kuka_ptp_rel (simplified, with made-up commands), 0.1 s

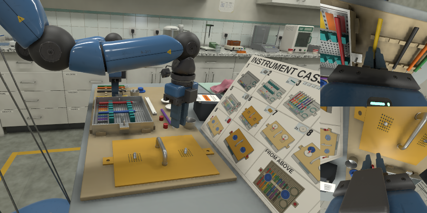R joints -4 27 71 0 -99 65, 598 -176 69, 0 0 -100, -87 -49 0, 18. L joints -6 -2 105 0 -103 7, 424 178 34, 0 0 -100, -1 100 0, 9. Torso joints 782. Base. Camera 395 -731 355, 23 90 -38, 97 -23 6

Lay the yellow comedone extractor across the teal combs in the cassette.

L: PTP_REL {A1 -0.01, A2 0.13, A3 0.96, A4 0.00, A5 -1.09, A6 0.01}
L: GRIP(0.0)
